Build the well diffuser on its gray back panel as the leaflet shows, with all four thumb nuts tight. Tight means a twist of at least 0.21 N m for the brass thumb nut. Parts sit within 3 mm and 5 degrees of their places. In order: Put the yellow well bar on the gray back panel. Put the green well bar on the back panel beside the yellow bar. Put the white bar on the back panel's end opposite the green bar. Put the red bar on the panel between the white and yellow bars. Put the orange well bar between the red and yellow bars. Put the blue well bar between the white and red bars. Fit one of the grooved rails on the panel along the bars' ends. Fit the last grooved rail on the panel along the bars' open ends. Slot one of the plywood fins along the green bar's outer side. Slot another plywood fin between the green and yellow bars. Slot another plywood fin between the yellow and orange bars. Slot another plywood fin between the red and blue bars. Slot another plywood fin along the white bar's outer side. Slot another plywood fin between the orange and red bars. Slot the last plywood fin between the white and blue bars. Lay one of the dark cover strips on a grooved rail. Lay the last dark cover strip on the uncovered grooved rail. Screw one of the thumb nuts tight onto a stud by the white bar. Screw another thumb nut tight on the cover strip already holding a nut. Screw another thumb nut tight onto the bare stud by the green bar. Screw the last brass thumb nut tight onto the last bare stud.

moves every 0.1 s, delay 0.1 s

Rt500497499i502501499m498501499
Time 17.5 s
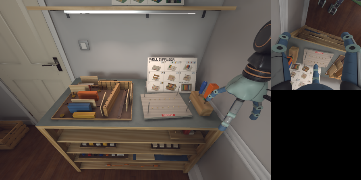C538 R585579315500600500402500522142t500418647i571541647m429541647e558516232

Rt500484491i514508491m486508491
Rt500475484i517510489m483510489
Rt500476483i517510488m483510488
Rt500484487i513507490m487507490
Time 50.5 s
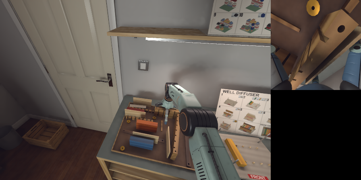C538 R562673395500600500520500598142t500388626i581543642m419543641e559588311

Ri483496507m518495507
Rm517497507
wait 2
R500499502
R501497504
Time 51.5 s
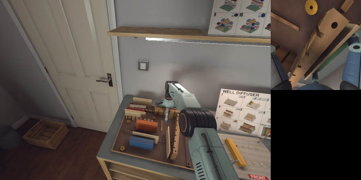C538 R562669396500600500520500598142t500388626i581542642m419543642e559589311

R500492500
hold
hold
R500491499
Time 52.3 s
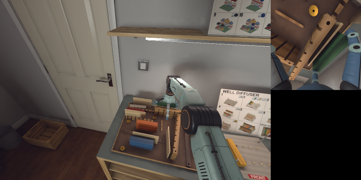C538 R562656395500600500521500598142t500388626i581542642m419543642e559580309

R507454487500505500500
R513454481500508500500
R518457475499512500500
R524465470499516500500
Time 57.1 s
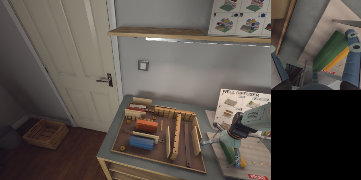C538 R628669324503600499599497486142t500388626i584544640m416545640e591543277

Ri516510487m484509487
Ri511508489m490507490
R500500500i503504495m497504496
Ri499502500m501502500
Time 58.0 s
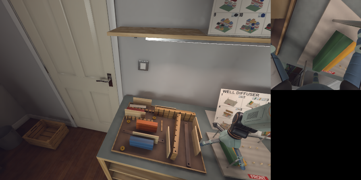C538 R628669324502600499599497486142t500388626i594555630m405554630e591543276

R500486500
R500484500
R500481500
R500482500
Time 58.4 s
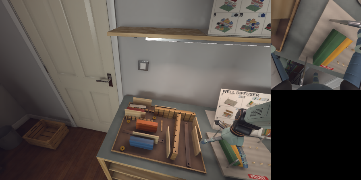C538 R628660324503600499599497486142t500388626i594555630m406554630e589539273

R500489500
hold
R500500500
hold
Rt500504503i495497504m505497504
Rt500516513i493496506m507496506
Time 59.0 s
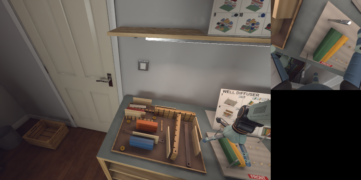C538 R628659324502600499599497486142t500389627i594554631m406554631e588538272

Rt500522516
Rt500519514
Rt500511507
hold
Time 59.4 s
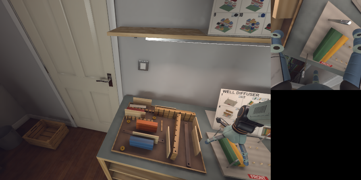C538 R628659324502600499599497486142t500410643i588551636m412551636e588538272

hold
hold
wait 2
R500492500
R500483502500501500500
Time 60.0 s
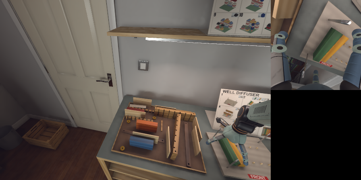C538 R628657324502600499599497486142t500413644i588551636m412551636e588537272

R499477508501505500500
R497476516503510500500
R496477529505517501500
R495481538507524501500
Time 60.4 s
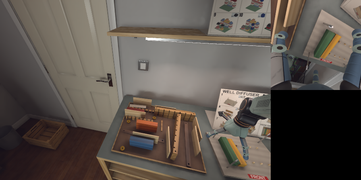C538 R627647332502600503596499470142t500412644i588551636m412551636e585535271

R494488545508528501500
R494493548509530502500
R493497548510530504500
R493499548510530504500
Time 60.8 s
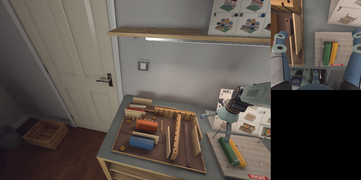C538 R624643355503599516569509428142t500412644i588551636m412551636e585540277

R494501548510530505500
R494502549511530506500
R493503549511529506500
R494503548510528507500
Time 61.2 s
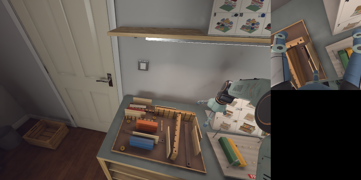C538 R621644377504596528529526408142t500412644i588551636m412551636e584548286

R494504544510526508500
R495506539509524508500
R496507532507519507500
R497507525506514505500
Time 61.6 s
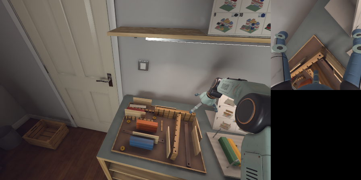C538 R619646392504593536497536407142t500412644i588551636m412551636e585559293

R498507516504509503500
R499507508503504501500
R500505503
R500502500
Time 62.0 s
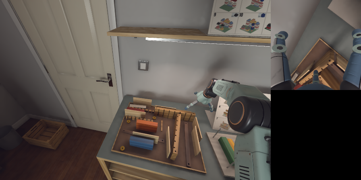C538 R618648397505592540488540409142t500412644i588551636m412551636e585562296

R500501500500500500500
R500500500
hold
B500501500
B500504500
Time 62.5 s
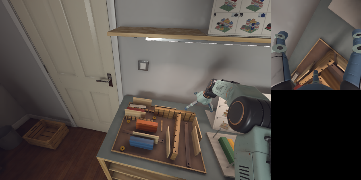C538 R618649397505592540487540409142t500412644i588551636m412551636e584562296

B500507500
B500510500
B500513500
B500516500
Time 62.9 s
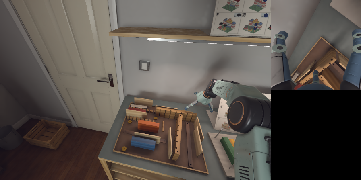C538 R618649397505592540487540409142t500412644i588551636m412551636e585562296

B500518500
B500521500
B500524499
B500526499
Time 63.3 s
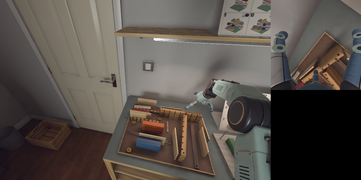C538 R618649397505592540488540409142t500412644i588551636m412551636e586562295

B500527500
B500530500
B500532500
B500533500
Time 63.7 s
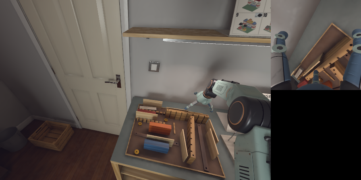C538 R618649397505592540488540409142t500412644i588551636m412551636e584562296

B500534500
B500536499
B501537499
B501538500
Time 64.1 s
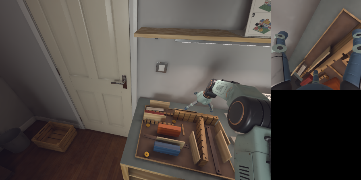C538 R618648397505592540488540409142t500412644i588551636m412551636e587562295

B500538500
B500538499
B500539499
B500540500
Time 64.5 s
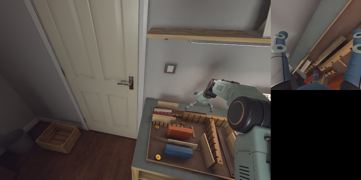C538 R618649397505592540488540409142t500412644i588551636m412551636e587562295

B500539500
B500538500
B500538499
B500537499
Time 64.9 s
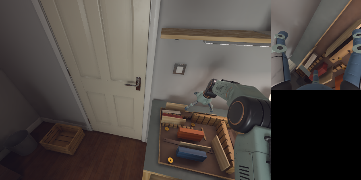C538 R618649397505592540487540409142t500412644i588551636m412551636e584562296

B500535500
B500534500
B500533500
B500531500
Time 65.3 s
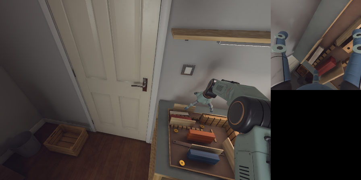C538 R618649397505592540487540409142t500412644i588551636m412551636e584562296

B500529500
B500527499
B500525499
B500522500
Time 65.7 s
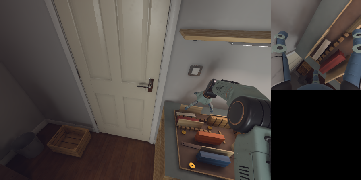C538 R618649397505592540488540409142t500412644i588551636m412551636e586562295

B500520500
B500518500
B500515500
B500512500
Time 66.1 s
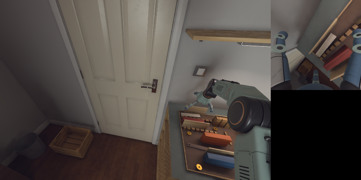C538 R618648397505592540488540409142t500412644i588551636m412551636e586562295

B500509500
B500506500
B500503500
hold
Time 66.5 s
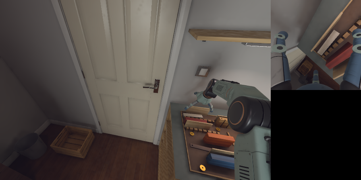C538 R618648397505592540488540409142t500412644i588551636m412551636e585562296

hold
R501507504
R502515508
R503521511
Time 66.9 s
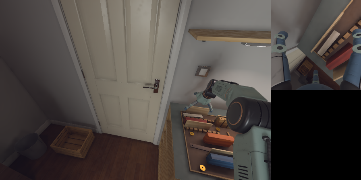C538 R619652399505592539488540409142t500412644i588551636m412551636e585566297

R503522511
R502518508
R501512506
R501505503
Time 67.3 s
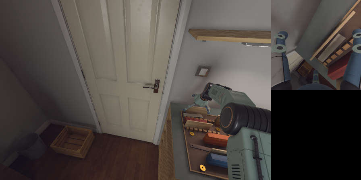C538 R620660403505592539488540409142t500412644i588551636m412551636e586574301

hold
hold
hold
hold
R498508500
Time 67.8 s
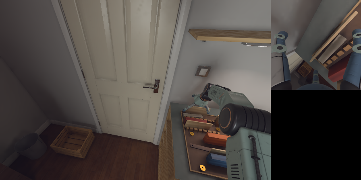C538 R620660403505592540488540409142t500412644i588551636m412551636e586574301

R497515500501500500500
R498518500
R499517500
R500515500
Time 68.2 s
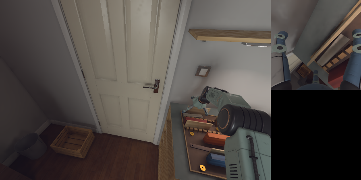C538 R619667403505591540487541409142t500412644i588551636m412551636e586577302

R500513500
R500510500
R500508500
hold
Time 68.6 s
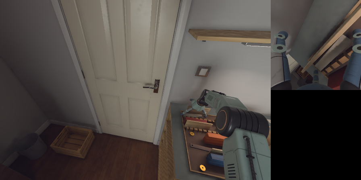C538 R619672403505591540488541409142t500412644i588551636m412551636e587580303

hold
hold
Ri489494508m511494508
Ri487493508m513493508
Ri487493508m513493508
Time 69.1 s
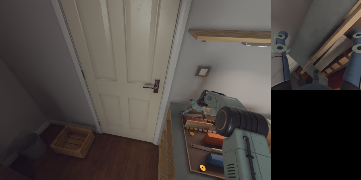C538 R619672403505591540488541410142t500412644i581547641m419547641e587580303

Ri487492507m513492507
Ri486493507m514493507
Rm514495506
Ri487498505m513498505
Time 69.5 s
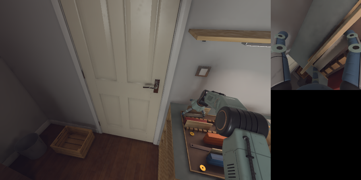C538 R619672403505591540488541410142t500413644i579542643m422541643e587580303

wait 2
R500499498
R499496496
R499493497
R500492499
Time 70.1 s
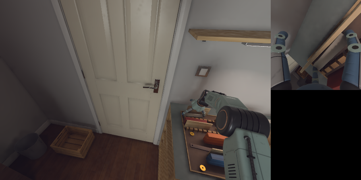C538 R619670402505591540488541410142t500413644i579542643m422541643e586577302

R500489500
R500487500
R500492499
hold
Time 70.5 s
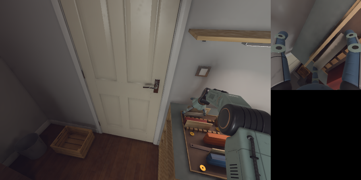C538 R619666401505591541488541410142t500412644i579542643m422541643e586575301

hold
hold
R500495500
R500489500
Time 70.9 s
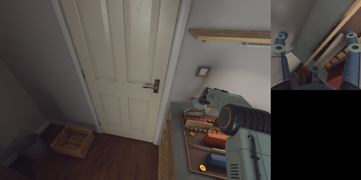C538 R619665401505591540488541410142t500413644i579542643m422541643e586574301

R500482500
R500476500500499499500
R503470497499496498500
R507466494498492496500
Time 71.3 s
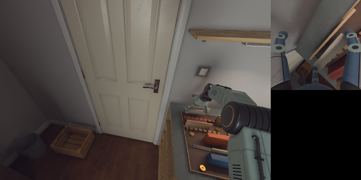C538 R619655401505591540491541409142t500412644i579542643m422541643e586569299

R513473489497486493500
R517481484496480490500
R520487482495476488500
R521491482495476488500
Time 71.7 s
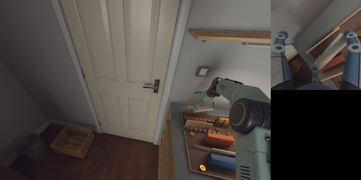C538 R626645395508592537522535409142t500412644i579542643m422541643e588563295

R521494482495476488500
R521494482494476489500
R520495481493476489500
R521496481494476489500
